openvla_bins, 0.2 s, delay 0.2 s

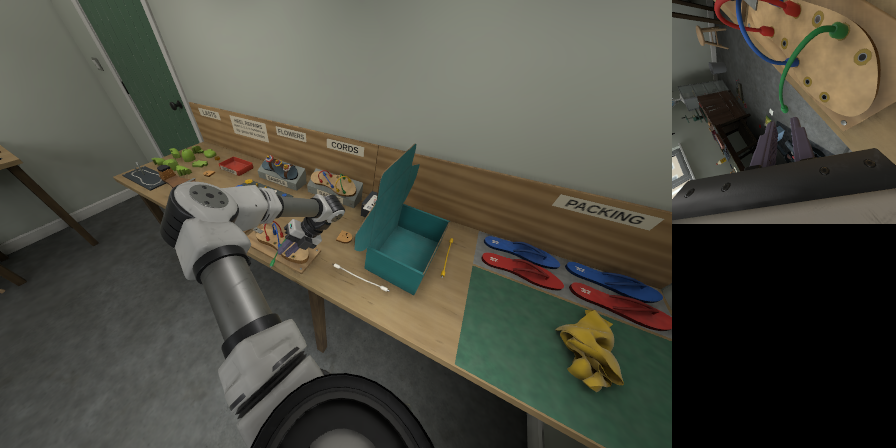R -169 91 739, -69 60 39, 68 35 65, 20. Base. Camera 663, 0 -74 -67

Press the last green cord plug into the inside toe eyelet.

118 137 134 135 132 134 69 128 128 128
